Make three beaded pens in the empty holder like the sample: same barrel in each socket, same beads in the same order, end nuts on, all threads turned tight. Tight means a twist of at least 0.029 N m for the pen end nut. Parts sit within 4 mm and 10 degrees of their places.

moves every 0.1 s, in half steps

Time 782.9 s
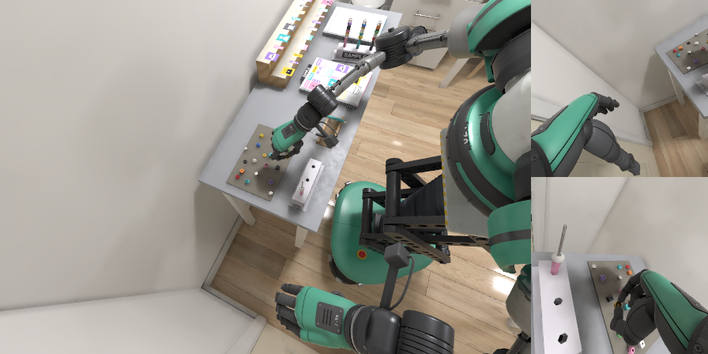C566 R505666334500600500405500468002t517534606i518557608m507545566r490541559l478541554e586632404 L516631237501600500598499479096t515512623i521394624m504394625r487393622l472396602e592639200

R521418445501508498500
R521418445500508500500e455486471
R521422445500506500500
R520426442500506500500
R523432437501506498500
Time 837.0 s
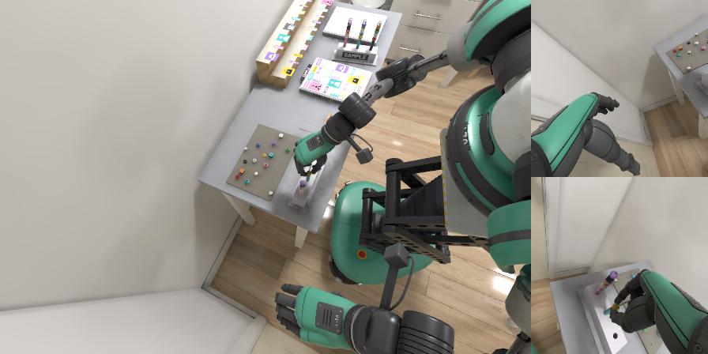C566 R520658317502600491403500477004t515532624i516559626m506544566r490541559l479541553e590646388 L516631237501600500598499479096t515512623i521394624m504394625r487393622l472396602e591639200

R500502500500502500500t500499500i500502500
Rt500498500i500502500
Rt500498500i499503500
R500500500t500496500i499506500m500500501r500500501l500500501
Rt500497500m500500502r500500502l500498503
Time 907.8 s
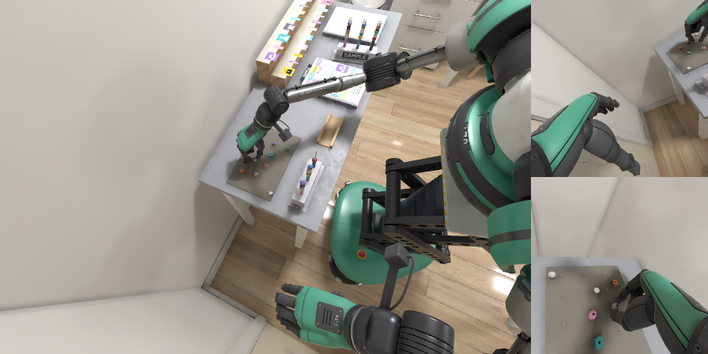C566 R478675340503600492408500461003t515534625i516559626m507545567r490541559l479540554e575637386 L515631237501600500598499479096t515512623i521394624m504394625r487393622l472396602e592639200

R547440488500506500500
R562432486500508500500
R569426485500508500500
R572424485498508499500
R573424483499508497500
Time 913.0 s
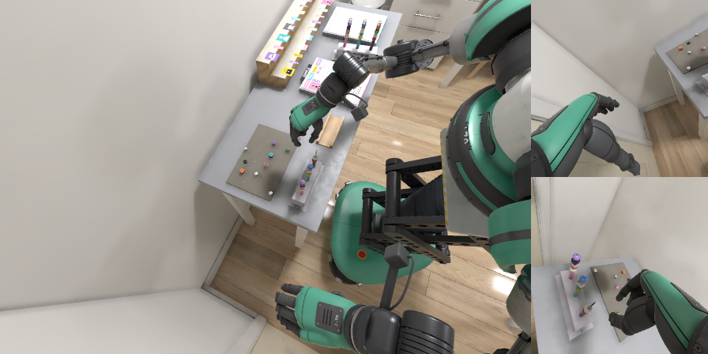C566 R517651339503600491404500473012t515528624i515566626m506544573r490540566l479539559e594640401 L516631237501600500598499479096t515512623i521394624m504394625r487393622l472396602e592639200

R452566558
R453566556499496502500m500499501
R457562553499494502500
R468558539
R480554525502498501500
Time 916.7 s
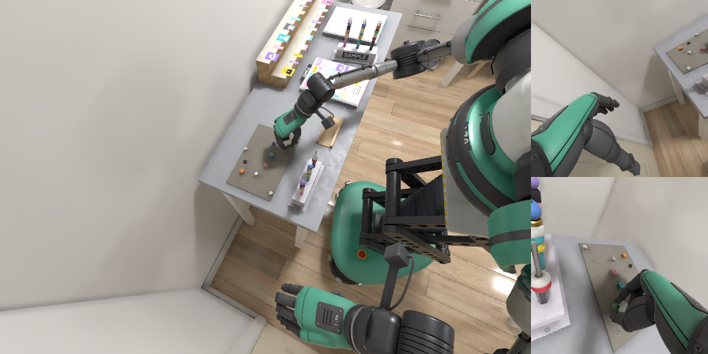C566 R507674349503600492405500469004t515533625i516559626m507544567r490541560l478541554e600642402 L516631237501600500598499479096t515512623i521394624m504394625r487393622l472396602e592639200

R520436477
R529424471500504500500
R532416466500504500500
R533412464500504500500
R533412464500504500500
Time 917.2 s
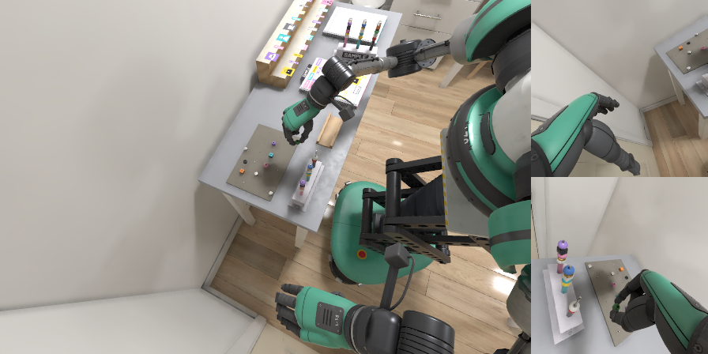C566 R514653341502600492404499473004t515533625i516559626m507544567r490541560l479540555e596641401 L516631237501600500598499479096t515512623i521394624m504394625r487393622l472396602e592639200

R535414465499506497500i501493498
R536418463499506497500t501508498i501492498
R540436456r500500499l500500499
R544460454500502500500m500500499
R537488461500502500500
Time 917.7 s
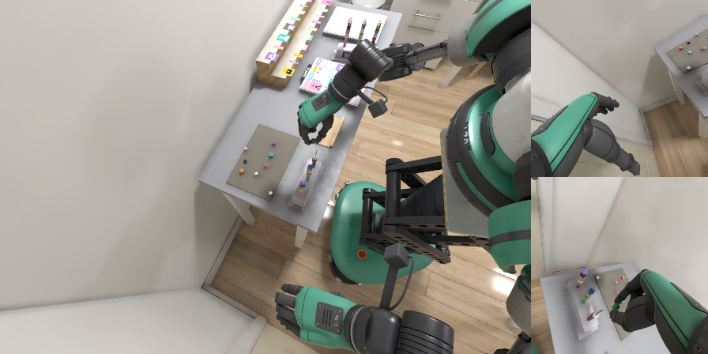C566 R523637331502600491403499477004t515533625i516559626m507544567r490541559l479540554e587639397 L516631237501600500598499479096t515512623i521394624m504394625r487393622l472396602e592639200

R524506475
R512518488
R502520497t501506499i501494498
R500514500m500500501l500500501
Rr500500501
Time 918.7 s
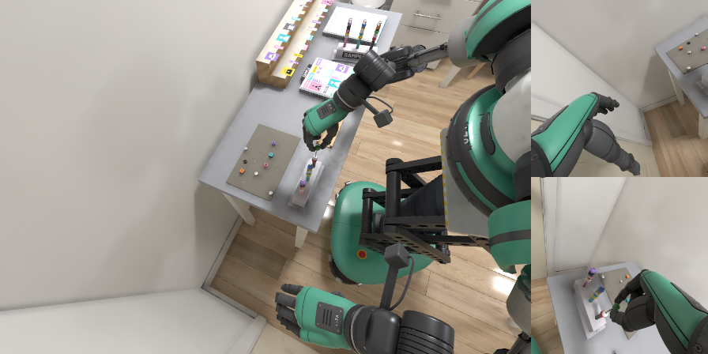C566 R525641328502600491403500477004t515533625i516559626m507544567r490541560l478540555e589641396 L516631237501600500598499479096t515512623i521394624m504394625r487393622l472396602e592639200

hold
R498504499
R500506500
R500508500
R500508500
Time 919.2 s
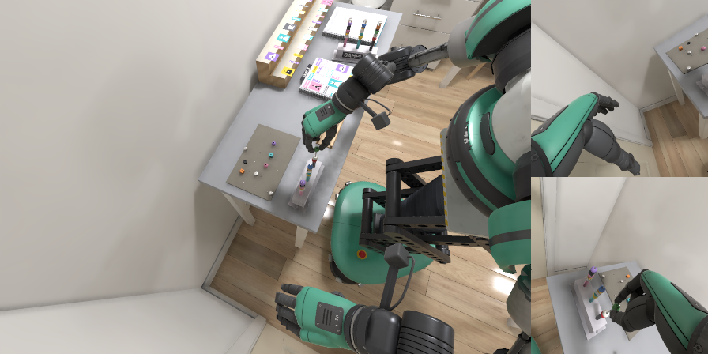C566 R525643328502600491403500477004t515533625i516559626m507544567r490541560l478540555e589641396 L516631237501600500598499479096t515512623i521394624m504394625r487393622l472396602e592639200

R500506500
R500504500
hold
hold
hold
R502514501
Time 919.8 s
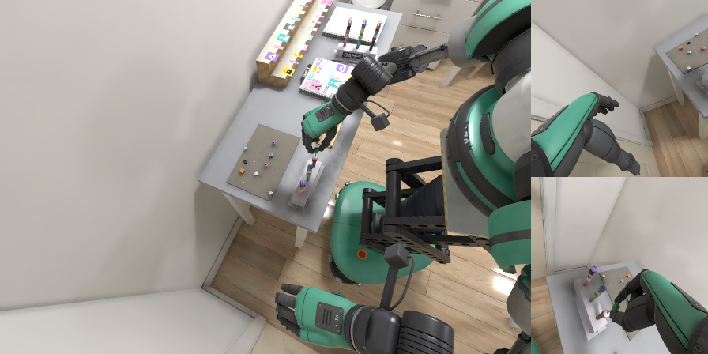C566 R525644328502600491403500477004t515533625i516559626m507544567r490541560l478540555e590642396 L516631237501600500598499479096t515512623i521394624m504394625r487393622l472396602e592639200

R503530499
R503538499
R500534500500502500500t501505499i500495499
R500524500t500502500i500498500
R500512500t500499500i500501500
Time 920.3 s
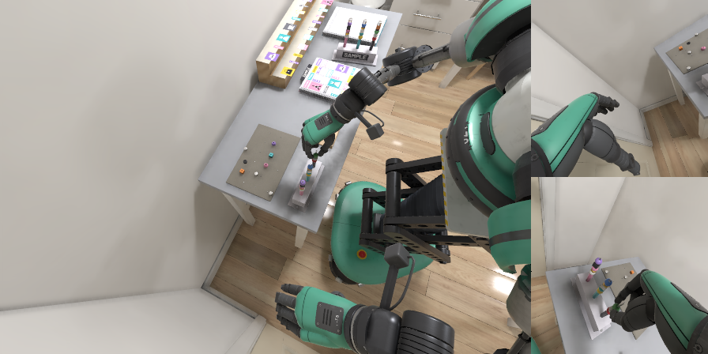C566 R525652328502600491403500478005t515532625i515560627m507544567r490541560l478540555e595643397 L516631237501600500598499479096t515512623i521394624m504394625r487393622l472396602e592639200

Rt500499500
Rt500498499i500502499
Rt500498500i500503500
Rt500495500i499507500m500500501r500500501l500500501
Ri499506500m500499503r500500502l500499502
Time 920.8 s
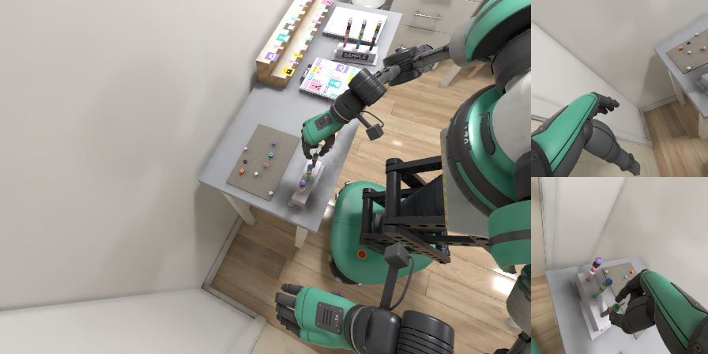C566 R525652328502600491403500478011t515528625i515565626m507544568r490541561l478540555e595644397 L516631237501600500598499479096t515512623i521394624m504394625r487393622l472396602e592639200

R500488500t500498500i499503499m500498504l501499503
R500474500i500500499m500499504r500500502l501499503
R497452501r500500502e468486499
R492434502m499500502r500500502l500500502
R492442502m499500502r500500502
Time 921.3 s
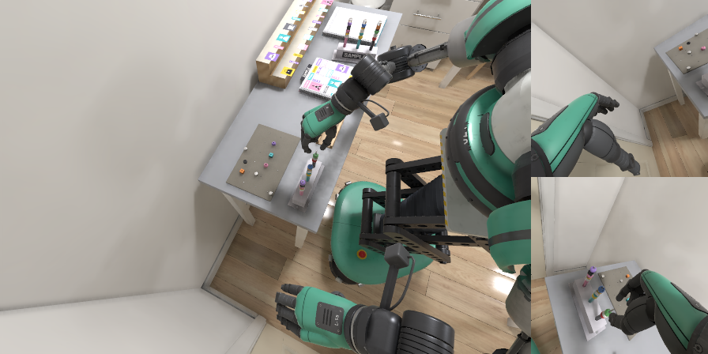C566 R524641328501600491402499478012t515527625i515566625m506543573r490541564l479539559e589641396 L516631237501600500598499479096t515512623i521394624m504394625r487393622l472396602e592639200

R495470501501498498500
R499492502m500501501r500499501
Rr500499501
hold
Rt501499500i500502501
Rt500490501i499513502
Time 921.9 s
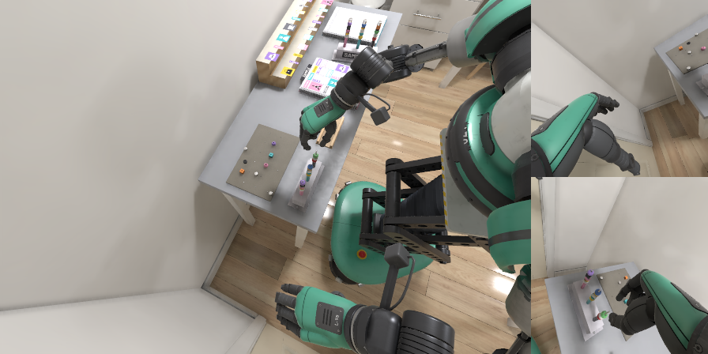C566 R524639328502600492403500477013t515527625i515567625m506544574r490540566l479539559e586640395 L516631237501600500598499479096t515512623i521394624m504394625r487393622l472396602e591639200

Rt500476501i499526501
Rt500467500i500531499
Rt501470497i501527496
hold
Rt500492498
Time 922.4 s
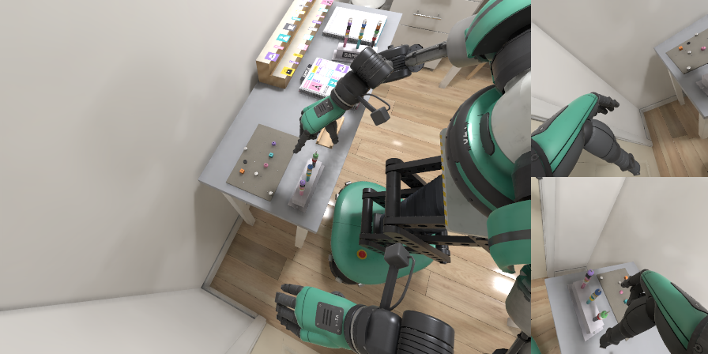C566 R524639328502600492403500477067t516491624i515601625m506544574r490540566l479539559e586640395 L516631237501600500598499479096t515512623i521394624m504394625r487393622l472396602e591639200

hold
hold
R492506502t500507501i500499500
R481512505502500501500t500512501i500493500
R471516506t500515500i500490500
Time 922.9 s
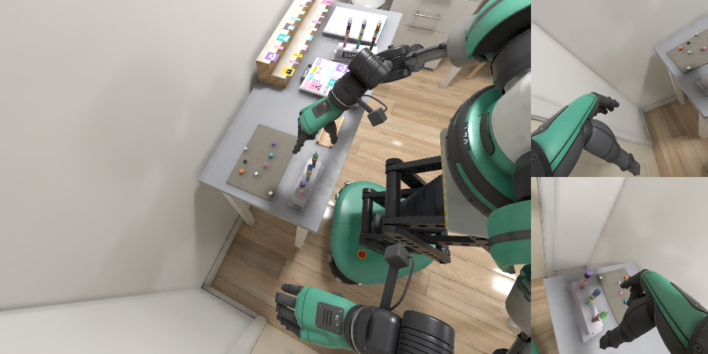C566 R522641329502600492403500477062t515494624i515598626m506544574r490540566l479539559e586640395 L516631237501600500598499479096t515512623i521394624m504394625r487393622l472396602e591639200

R465518507502498501500t500512495
R459522510t500512489i500491491
R452526514502498501500t501512484i500489484
R445528514t501510487i501489483
R443530513502498504500t501511492i501491489
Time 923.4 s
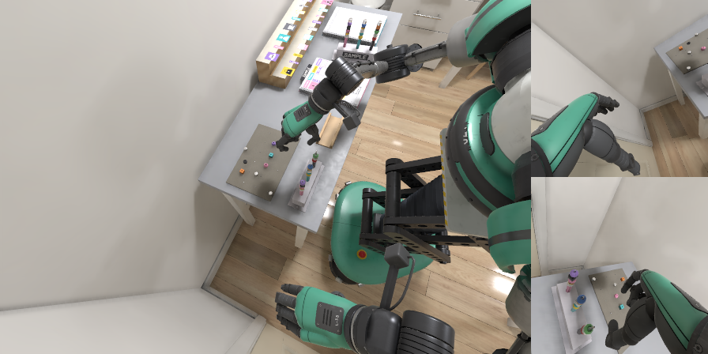C566 R511647332502600494403501475032t516515610i516579611m506544574r490540566l479539559e585639395 L516631237501600500598499479096t515512623i521394624m504394625r487393622l472396602e591639200

R443532513502498504500t500511497i501490496
R443532513503498502500t501511499i501489500
R442532515502498501500t500503500i500499500
R442532515502498501500t500500499i500499499m500500498r500500498l500500498
R442532515502498501500t500497500i501496500m500500501r500500501l501500500
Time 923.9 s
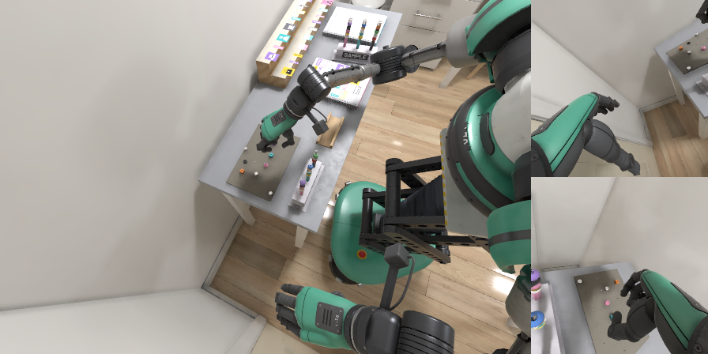C566 R496655336502600496404501473017t517525607i517571608m506544574r490540565l479539559e581638393 L516631237501600500598499479096t515512623i521394624m504394625r487393622l472396602e591639200

R442530515502496504500t500501500i500495500m500500501r500500501
R442530515t500503500i500496500m500500501l500500501
R443532513502498501500t500504500i500498500
R442532515503498502500t500504500
R443532513t500500499i500498500r500500499
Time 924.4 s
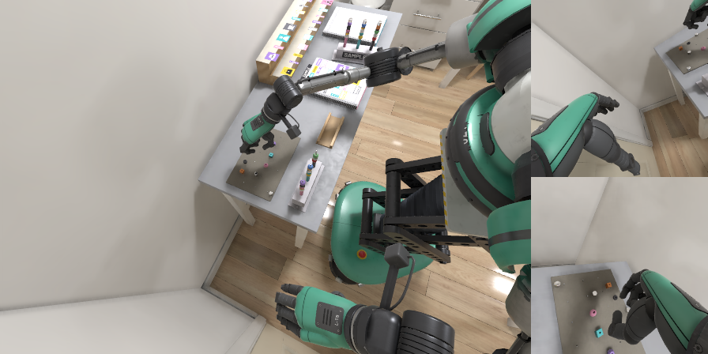C566 R482664340501600498404501471012t517528607i517565608m506544574r490540566l478539559e575635388 L516631237501600500598499479096t515512623i521394624m504394625r487393622l472396602e591639200

R445530514503498502500t501501499i501496499m500500497r500500497l501501498
R452530511t500499500i500499500m500499500r499500500l501500500
R462530510501498503500t500502500i500498499m500500499r500500499l500500499
R473532507i499502501m500500502r500500502l500500501
R481530505t500501500i500501500r500500501l500500501
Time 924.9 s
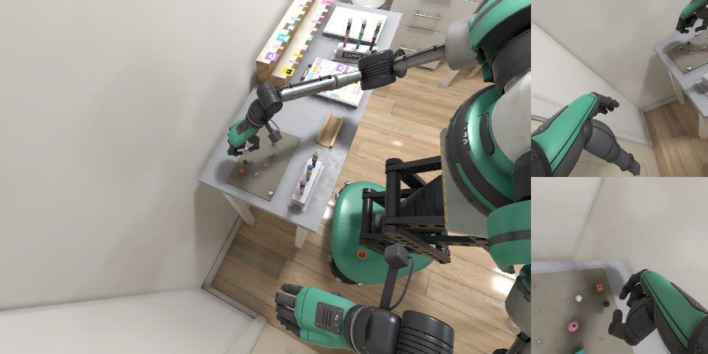C566 R470672343500600499405500469009t517529606i518563607m506543573r490540565l479539559e570633383 L515631237501600500598499479096t515512623i521394624m504394625r487393622l472396602e591639200

R489528503502500501500
R495528501
R498526499
R500516500
hold
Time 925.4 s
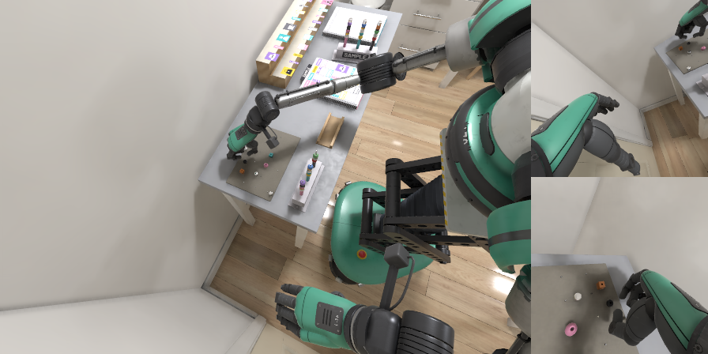C566 R469679343500600500405500469010t517529606i518564608m506543574r490540566l479539560e570633381 L516631237501600500598499479096t515512623i521394624m504394625r487393622l472396602e591639200

hold
R500504493
R500512488
R501518487
R501520491
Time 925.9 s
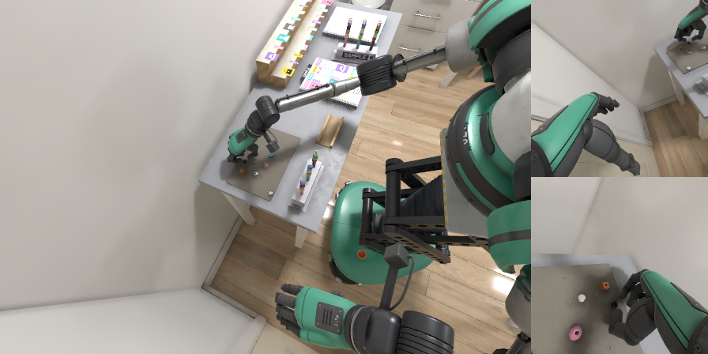C566 R469681341500600500405500469010t517529606i518564608m506543574r490540566l479539560e570634380 L515631237501600500598499479096t515512623i521394624m504394625r487393622l472396602e591639200

R500518496
R500516500t500502500i500498500
R500512500t500505500i500495500
R501508498
Ri500495500
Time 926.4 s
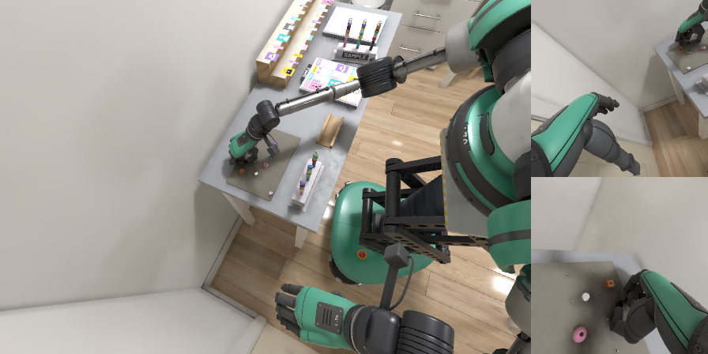C566 R469685341500600500405500469004t517533606i518560608m506543574r490540566l479539560e570635379 L516631237501600500598499479096t515512623i521394624m504394625r487393622l472396602e591639200

Ri500495500
Rt500497500i500499500
Rt501500499i501498499m500500499r500500499l500500499
Rm500500497r500500497l500500497
Rt501503499i501497499l501500497
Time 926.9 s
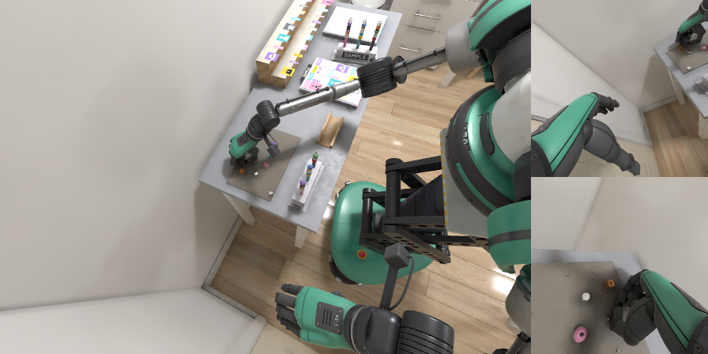C566 R469685341500600500405500469003t518533606i519558608m506543572r490540564l478539558e570635379 L516631237501600500598499479096t515512623i521394624m504394625r487393622l472396602e591639200

Ri500497499m500500497r500500497
Rm500500497r500500497l501501498
Rt499502499m500500497l500500498
R500492500i500496498m500500497r500501498l500500498
R500484500m500500497r500501498l500501498
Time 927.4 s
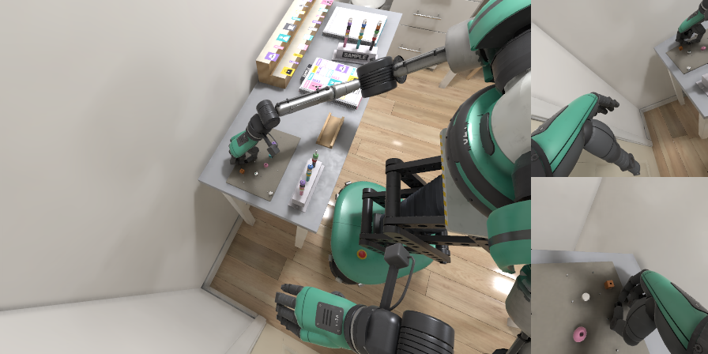C566 R469684341500600500405500469002t518534606i518558608m506543568r490540561l479539555e570635379 L516631237501600500598499479096t515512623i521394624m504394625r487393622l472396602e591639200

R500480500t500501500i501497499
R500478500m500501500r500501499l500501500
R503476499m500500501r500501500
R507474500t500502499i500497499
R524468495
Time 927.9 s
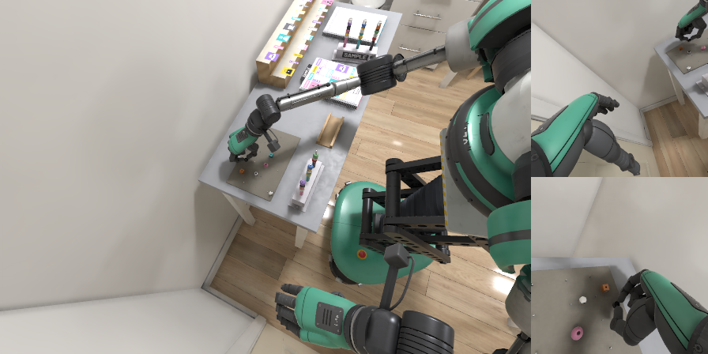C566 R470678340500600500405500469001t518534606i519557608m506544568r490541560l478541554e570634380 L515631237501600500598499479096t515512623i521394624m504394625r487393622l472396602e591639200

R541458494500502500500
R560444489500504500500e527510537
R570436488
R576432485499504497500
R576432485499504497500
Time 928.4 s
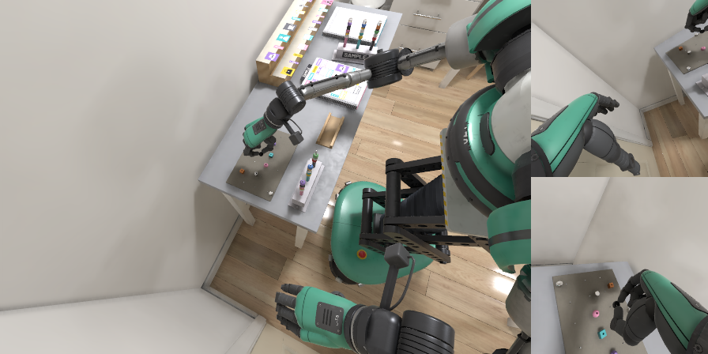C566 R486663337499600500404499472001t518534606i518557608m506544568r490542560l478541554e577637388 L516631237501600500598499479096t515512623i521394624m504394625r487393622l472396602e591639200

R576430485501504498500t500503499
R575430487501504498500i501497499
R575430487499504497500m500500499
R578434486499504497500t500504498r500500499l500500499
R582446483i500496498
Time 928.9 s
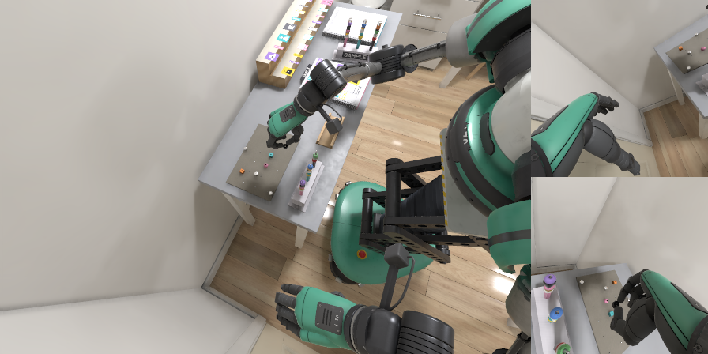C566 R505646333499600500403499476001t517534606i519557608m506544567r490541560l478541554e581637393 L516631237501600500598499479096t515512623i521394624m504394625r487393622l472396602e591639200

R586460484501502498500
R587476482501502498500
R582490483
R561502487499502497500
R539512493
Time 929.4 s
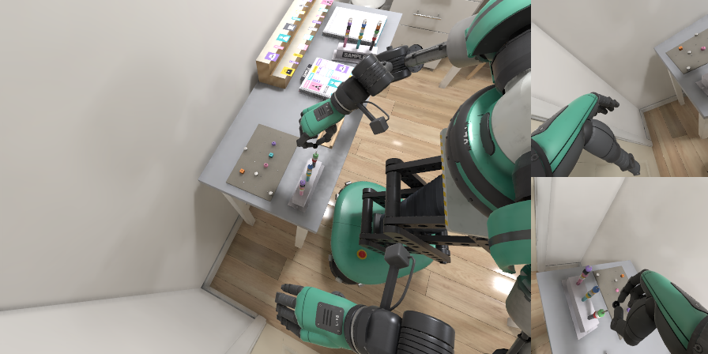C566 R524642329500600500403500478001t517534606i518557608m506544567r490541559l478541553e586640395 L516631237501600500598499479096t515512623i521394624m504394625r487393622l472396602e591639200

R518520497
R505522499t501503499i501497498
R500514500m500500501r500500501l501500501
hold
hold
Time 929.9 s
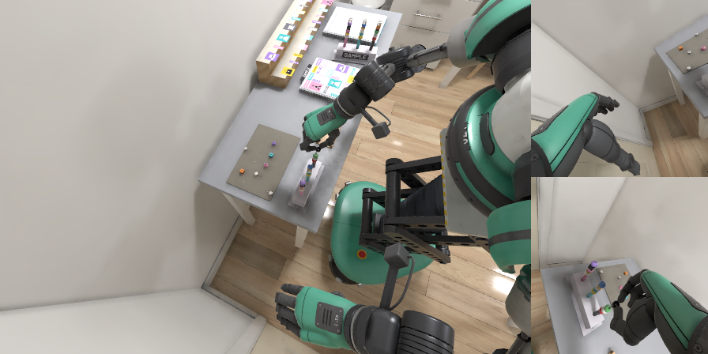C566 R525645329500600500403500477001t518534607i519556608m506543567r490541560l479541554e589641396 L516631237501600500598499479096t515512623i521394624m504394625r487393622l472396602e591639200

hold
R499500502
R498502503
R498504503
R499504502
R500504500
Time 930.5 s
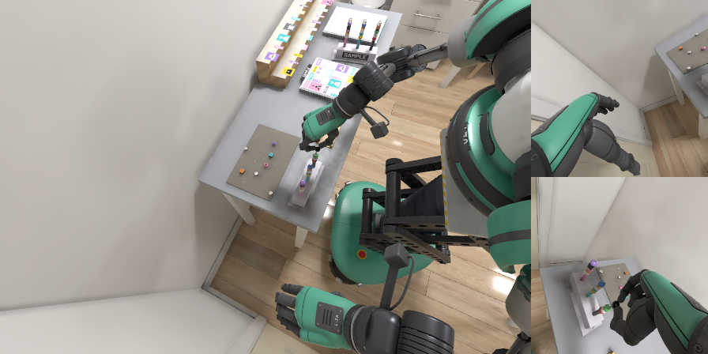C566 R525646330500600500403500477001t518534607i519556608m506543568r490541560l479541554e589641396 L516631237501600500598499479096t515512623i521394624m504394625r487393622l472396602e591639200

R500506500
R500508500
R500508500
hold
hold
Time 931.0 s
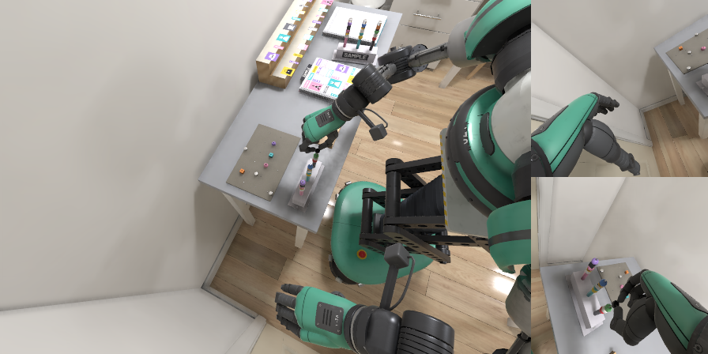C566 R525648330500600500403500477001t518534607i519556608m506543568r490541560l479541554e590642396 L516631237501600500598499479096t515512623i521394624m504394625r487393622l472396602e591639200

R500500500
hold
R500502500
R500508500
R500516500
R500520500
R502520501t500503499i500498499
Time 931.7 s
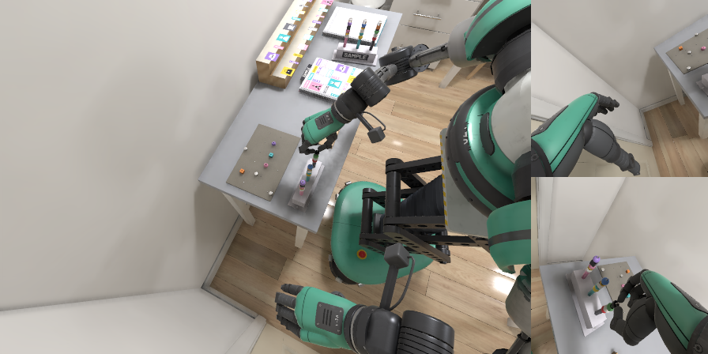C566 R525650330500600500403500477001t518534607i519556608m506543568r490541560l479541554e592642396 L516631237501600500598499479096t515512623i521394624m504394625r487393622l472396602e591639200

R502512501t500501500i500499500
R500506500t500499500i500501500
Rt500498500i500502500
Rt500497500i500503500
Rt500494500i499507500m500500503r500500502l500500502
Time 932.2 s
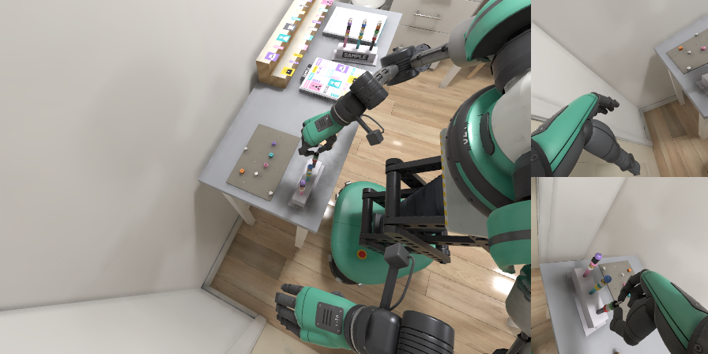C566 R525652330500600500403500477004t518532607i519558608m506544568r490541560l479541554e593643397 L516631237501600500598499479096t515512623i521394624m504394625r487393622l472396602e591639200

Rt500497500m500500504
Rm500500505r499500503
R500490500m500500504l500500502
R500476500r500500502
R493462500500504500500r500500502
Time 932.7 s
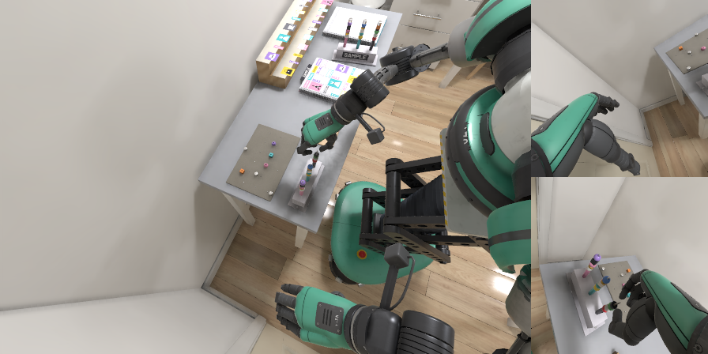C566 R525650330500600500403500478009t518530607i518564608m506543573r490541563l478541557e592642397 L516631237501600500598499479096t515512623i521394624m504394625r487393622l472396602e591639200

R479454499499510502500l500499501
R477460500499512502500
R484478500r500499501
Rl501499501
Rr500499501
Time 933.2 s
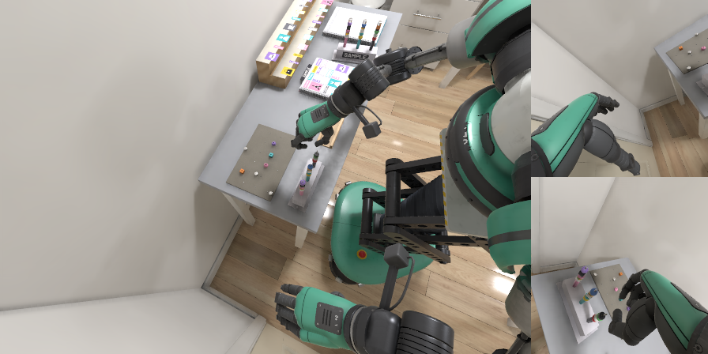C566 R521643330500600499401499484009t518530607i518564608m506543574r490540565l478539559e586641393 L515631237501600500598499479096t515512623i521394624m504394625r487393622l472396602e591639200

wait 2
Ri500501500
Rt500497504i498505506
Rt500486514i497517515
Rt501474517i497531516
Rt499465512i499534508
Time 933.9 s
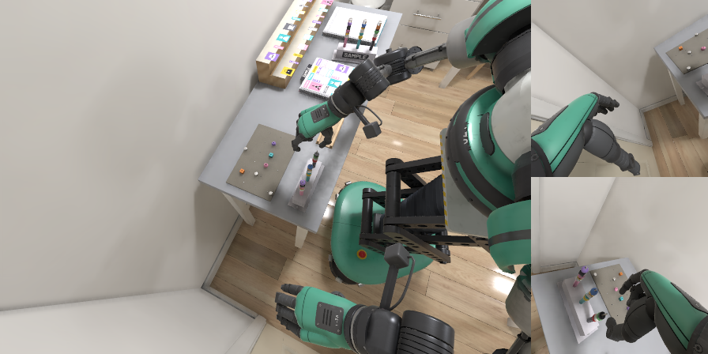C566 R521643330499600499401499483040t518511622i514589625m506543574r490540566l479539559e586641393 L516631237501600500598499479096t515512623i521394624m504394625r487393622l472396602e591639200

Rt498471504
Ri501511498
Rt498493499
Ri500502500
hold
R500494500t500506501i500486502
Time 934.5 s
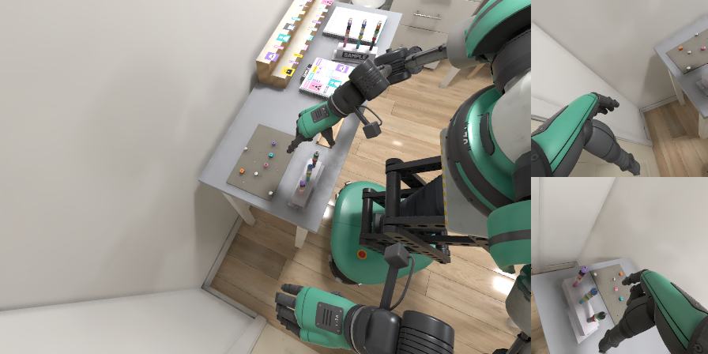C566 R521643330499600499401499484073t515487623i515607623m506543574r490540566l479539559e586641393 L516631237501600500598499479096t515512623i521394624m504394625r487393622l472396602e591639200

R497484501498502499500t500512502i500482502
R493480500498504499500t500515501i500488501
R483486501500506500500i500491500
R472498500500510500500i500489500e484490493
R460514502498516499500t500502499i500488500
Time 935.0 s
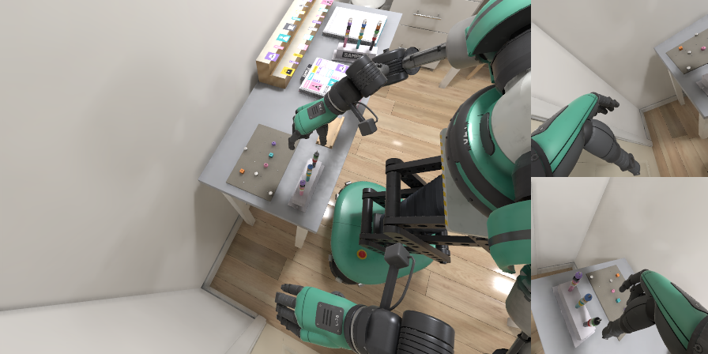C566 R518641330500600499401500488045t515504626i515586625m506543574r490540566l479539559e582639392 L516631237501600500598499479096t515512623i521394624m504394625r487393622l472396602e592639200

R450524503497520501500t500501498i500488500
R443528501497520501500t500507499i500488500
R442528500497520501500t500511500i500488500
R441530502497522501500t500511500i500495500
R442530503497522501500t500512500i500495500
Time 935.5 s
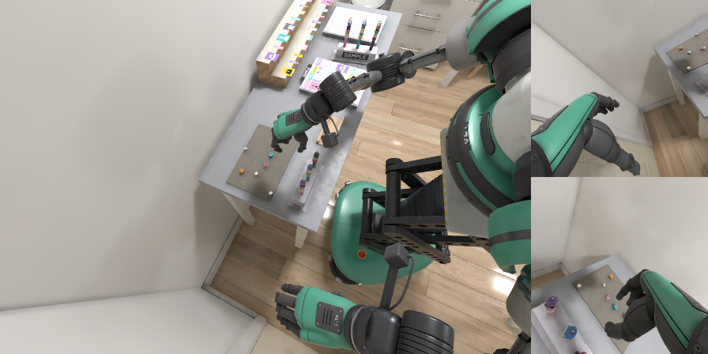C566 R504648330500600496400500506028t515513624i515568626m507543574r490540566l479539559e579639387 L516631237501600500598499479096t515512623i521394624m504394625r487393622l472396602e592639200

R442530503498522503500t500510500i500497500
R442530503498522503500t500511500
R442530500497522501500t500501500i500497500
R442530500497522501500t500504499i501493498m500500498r500500498l500500499
R441530502497522501500t500503500i500499500m500500501r500500501l500500501
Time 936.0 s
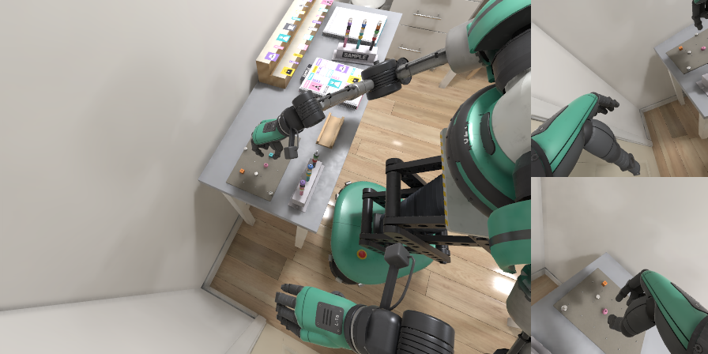C566 R489656331499600495403500525015t515523624i516564625m507543573r490540566l479539559e574638379 L516631237501600500598499479096t515512623i521394624m504394625r487393622l472396602e592639200

R442530503496522502500i500498499m500500501r500501500l500500501
R442530503496522502500t500505499i500497499m500500499r500501498l500501499
R445528502499520502500t499502500i499502500m499500500r500500501l501500500
R448528502499520502500t500503499i500499500r500499500l500500499
R456528500499516502500t500500501i500504501m500500501r500499502l500500501
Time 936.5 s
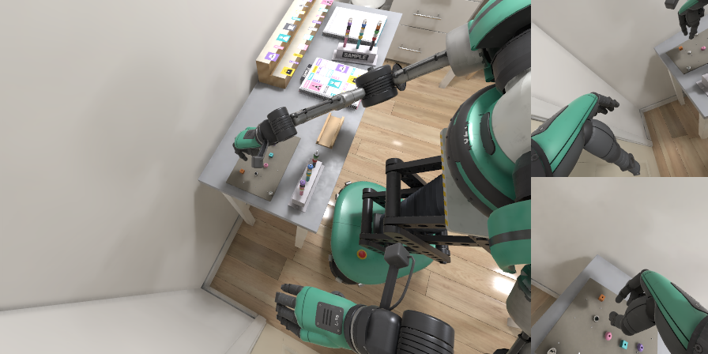C566 R474663332497600493409500542009t515529624i515562625m506543574r490540566l479539559e568635370 L516631237501600500598499479096t515512623i521394624m504394625r487393622l472396602e592639200

R467530501497514501500i500502501
R478530501499510502500e490492489
R486528501
R492528502
R497524501
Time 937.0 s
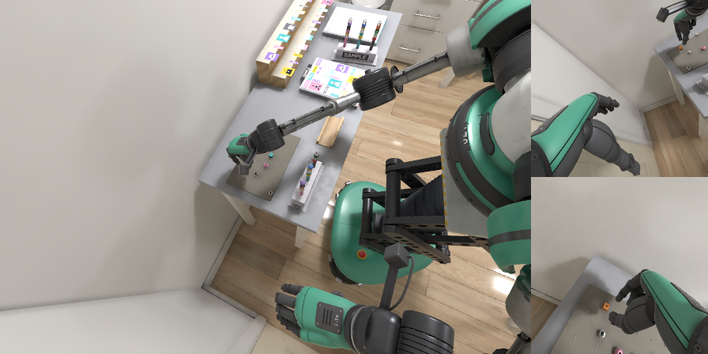C566 R469671332496600493413500549010t515529625i516564626m506543574r490540566l478539560e566633367 L516631237501600500598499479096t515512623i521394624m504394625r487393622l472396602e592639200

R500520500
R501510498
R501502498500502500500
hold
hold
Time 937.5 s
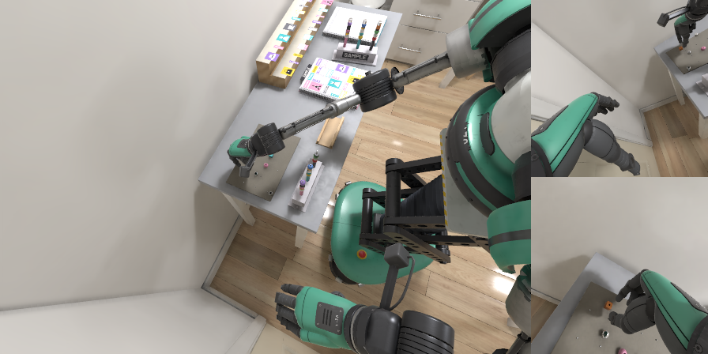C566 R469674332496600493413500549010t515529625i516564626m506543574r490540566l478539560e566634366 L516631237501600500598499479096t515512623i521394624m504394625r487393622l472396602e592639200

R495506497
R491512492
R491518492
R494520494
R497518498
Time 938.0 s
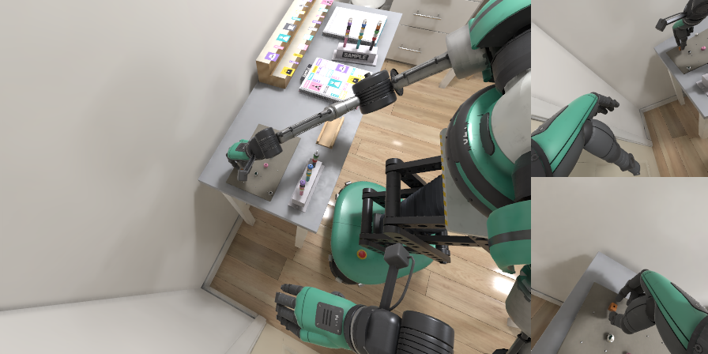C566 R467677330496600493413500549010t515529625i516564626m506543574r490540566l478539560e565633364 L515631237501600500598499479096t515512623i521394624m504394625r487393622l472396602e592639200

R498514499t500504500i500497500e498496503
R500512500t500506500i500494500
R502508501t500506500
Rt500506500i501494500
Rt500504500i501495500
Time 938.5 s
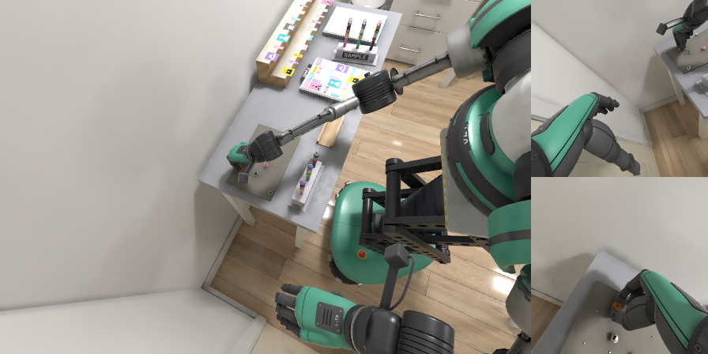C566 R467680330496600493413500549003t515534625i516560626m506543574r490540567l478539560e565633364 L516631237501600500598499479096t515512623i521394624m504394625r487393622l472396602e592639200

Rt500505498i501494498r500501499l501500499
R499502502t500506497i501493497m500500497r500500497l501500497
Rt500508497i501492497
Rt500509498i501491498m500500497r500500497
Rt501509498m500500497r500500497l500500498
